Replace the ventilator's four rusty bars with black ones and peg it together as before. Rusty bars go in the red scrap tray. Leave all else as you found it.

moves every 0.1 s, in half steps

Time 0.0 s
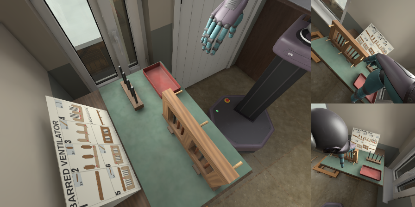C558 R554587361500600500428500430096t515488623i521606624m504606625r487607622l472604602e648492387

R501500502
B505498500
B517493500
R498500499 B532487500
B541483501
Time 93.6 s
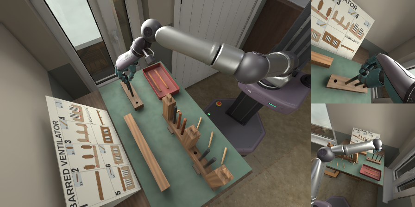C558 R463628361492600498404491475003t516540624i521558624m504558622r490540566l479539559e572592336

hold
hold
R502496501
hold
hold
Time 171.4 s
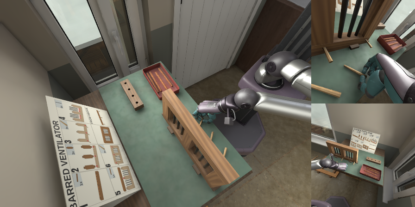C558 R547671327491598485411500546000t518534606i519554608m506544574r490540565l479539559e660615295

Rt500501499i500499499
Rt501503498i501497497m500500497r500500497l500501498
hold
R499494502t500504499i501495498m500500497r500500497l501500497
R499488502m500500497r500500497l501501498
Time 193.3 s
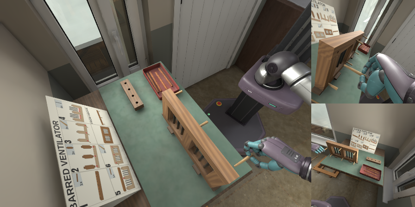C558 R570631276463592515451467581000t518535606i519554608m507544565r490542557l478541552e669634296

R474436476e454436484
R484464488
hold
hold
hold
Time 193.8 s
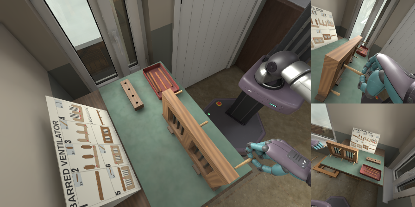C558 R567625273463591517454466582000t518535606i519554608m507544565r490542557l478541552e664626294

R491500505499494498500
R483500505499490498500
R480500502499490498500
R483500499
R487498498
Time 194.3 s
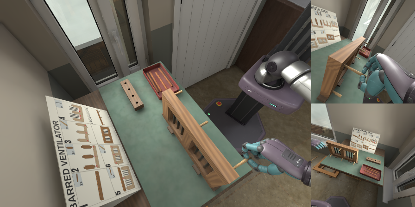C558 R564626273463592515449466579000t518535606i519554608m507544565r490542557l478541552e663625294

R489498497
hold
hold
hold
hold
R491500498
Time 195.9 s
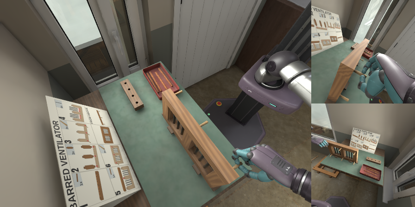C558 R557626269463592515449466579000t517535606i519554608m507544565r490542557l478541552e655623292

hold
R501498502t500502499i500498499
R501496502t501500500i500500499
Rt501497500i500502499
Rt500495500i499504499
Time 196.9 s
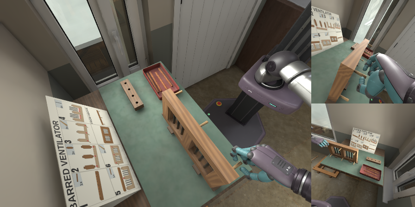C558 R557625269463592515449466579010t518529606i518565608m507543572r490539562l478540556e655623292

R548490530t497485508i497521511l500500502e550512513
R576474546t498479515i497530517r500501503l501499503e572510518
R593454554t499471515i499530512m500500501r500500502l501500501e583500526
R594436558t501474509r500500502l501500501e580486531
R594424556t501482502r500500501l500499501e575472534
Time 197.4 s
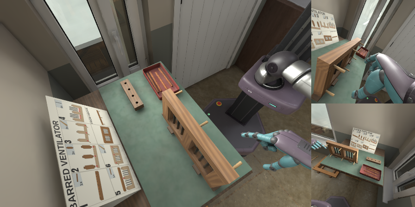C558 R573618278462591515449466579067t516492624i515604623m506543574r490540565l479540559e669623296

R576432546t499493499i500502500l500499501e559466531
R546456530e538470522
R519480515t499499500e515484510
R504494507502500499500
hold
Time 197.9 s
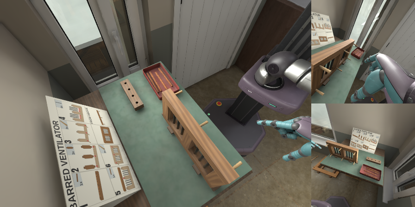C558 R581611283463592515449466579072t515488623i515605624m506543574r490540566l478539560e677618300

hold
hold
hold
hold
hold
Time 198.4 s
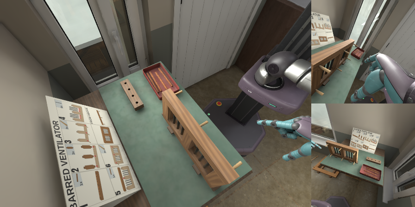C558 R581610283463591515449466579072t515488623i515605624m506543574r490540566l478539560e677618300

hold
hold
hold
hold
hold
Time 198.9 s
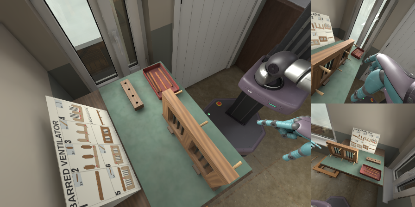C558 R581610283463591515449466579072t515488623i515605624m506543574r490540566l478539560e677618300

done
